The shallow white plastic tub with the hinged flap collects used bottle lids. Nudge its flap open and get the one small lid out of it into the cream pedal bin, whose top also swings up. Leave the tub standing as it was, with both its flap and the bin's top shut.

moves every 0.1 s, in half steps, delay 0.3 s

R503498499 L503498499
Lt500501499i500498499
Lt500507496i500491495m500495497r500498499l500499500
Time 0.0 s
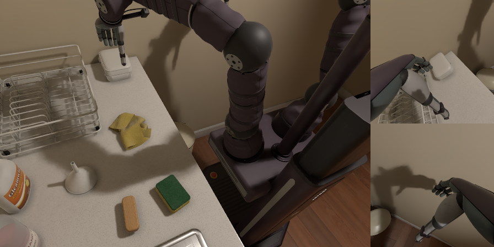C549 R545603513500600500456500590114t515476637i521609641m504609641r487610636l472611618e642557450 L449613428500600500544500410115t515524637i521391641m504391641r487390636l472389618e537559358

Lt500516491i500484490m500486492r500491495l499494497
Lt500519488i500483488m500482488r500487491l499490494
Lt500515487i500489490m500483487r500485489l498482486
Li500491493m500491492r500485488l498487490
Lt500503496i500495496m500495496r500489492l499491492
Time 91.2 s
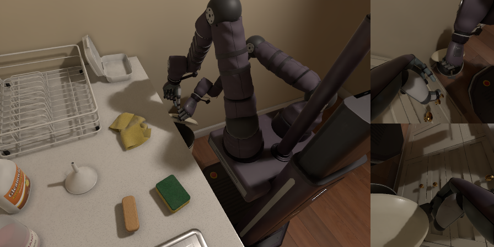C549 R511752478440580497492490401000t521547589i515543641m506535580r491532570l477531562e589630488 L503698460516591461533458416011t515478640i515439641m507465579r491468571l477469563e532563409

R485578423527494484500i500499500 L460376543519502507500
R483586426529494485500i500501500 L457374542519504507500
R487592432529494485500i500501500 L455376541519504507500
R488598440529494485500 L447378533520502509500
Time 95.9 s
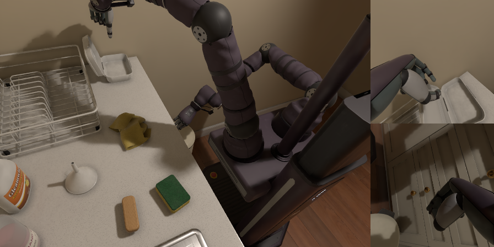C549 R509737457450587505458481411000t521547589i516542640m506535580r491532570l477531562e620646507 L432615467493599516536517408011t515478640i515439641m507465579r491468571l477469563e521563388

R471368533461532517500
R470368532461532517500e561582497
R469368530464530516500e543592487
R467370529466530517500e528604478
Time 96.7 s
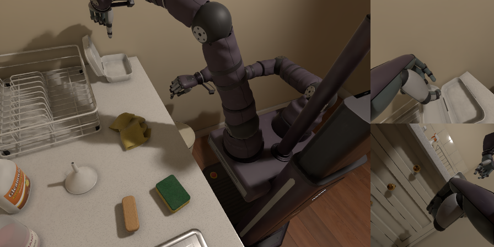C549 R497691468433573490439438451000t521547589i516542640m506535580r491532570l477531562e640669507 L432615467493599516536517408011t515478640i515439641m507465579r491468571l477469563e521563388

R458372525468528516500e443550465 L458498481
R449376525468528516500e428530469 L437498473500498500500
R430392527469526514500e413514469 L420498468
R412412528474524514500e398506464 L413498464
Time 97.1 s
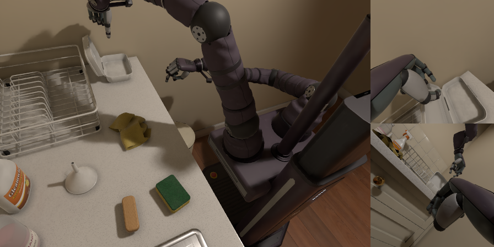C549 R490668473425565488439425474000t521547589i516542640m506535580r491532570l477531562e633682501 L429615465493599516536517408011t515478640i515439641m507465579r491468571l477469563e520564390

R398440526480518510500e392502457 L413496464
R395466522485514509500e396498454 L418498467
R413484517e417496460 L437496473
R440492512496506505500e443494471 L458498481
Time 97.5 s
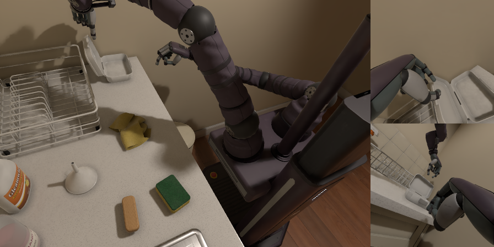C549 R475652478419557489443418496000t521547589i516542640m506535580r491532570l477531562e617683495 L414615460493599515537516408011t515478640i515439641m507465579r491468571l477469563e510571397

R470496504 L481496489502500501500
hold
hold
hold
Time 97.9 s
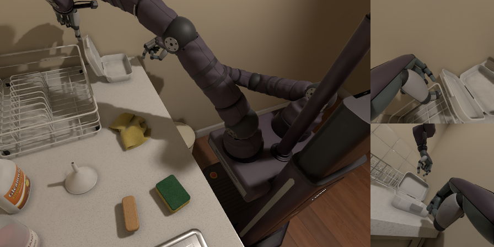C549 R463650480417555490444417502000t521547589i516542640m506535580r491532570l477531562e607681491 L405615456494599515537517408011t515478640i515439641m507465579r491468571l477469563e502578400

hold
R495504497 L495508496
R485512493e490498493 L490518493
R471526487e481496489 L485538493
R460534482e475492486 L487550494
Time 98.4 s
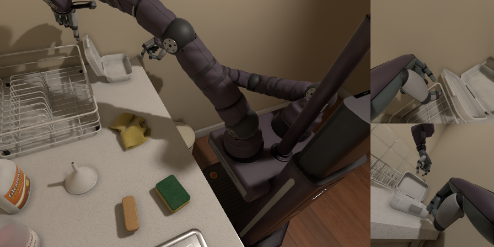C549 R462650480417555490445417502000t521547589i516542640m506535580r491532570l477531562e606682489 L404615456493598516537517409011t515478640i515439641m507465579r491468571l477469563e501580400

R456532480e470490484 L495552496
R458524481e468488483 L500542496
R467512485e472490485 L503524497
R476506489e477492487
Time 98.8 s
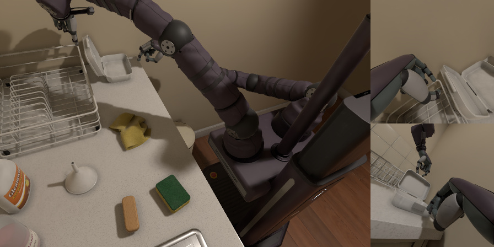C549 R457654478417555490445417502000t521547589i516542640m506535580r491532570l477531562e602681487 L402622455493599516537517409011t515478640i515439641m507465579r491468571l477469563e499581400

R488500492 L514502504
L524498509
Ri500500501 L540494514
L550490516
